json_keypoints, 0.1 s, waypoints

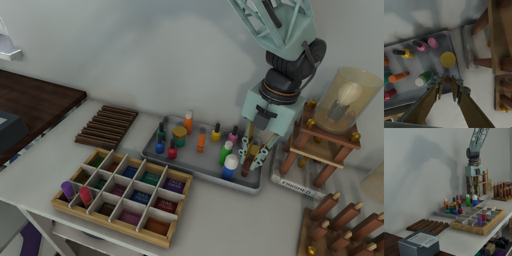R 1000 -81 83, 0 0 -100, 22 -98 0, 22. Base. Camera 556 -288 589, 50 55 -67, 79 -61 9
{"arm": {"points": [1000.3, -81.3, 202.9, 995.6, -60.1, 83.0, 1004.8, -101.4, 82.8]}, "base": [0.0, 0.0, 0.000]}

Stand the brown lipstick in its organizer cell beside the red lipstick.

{"arm": {"points": [999.5, -81.1, 262.5, 995.7, -64.3, 142.5, 1003.4, -97.1, 142.4]}, "base": [0.1, -0.1, 0.000]}
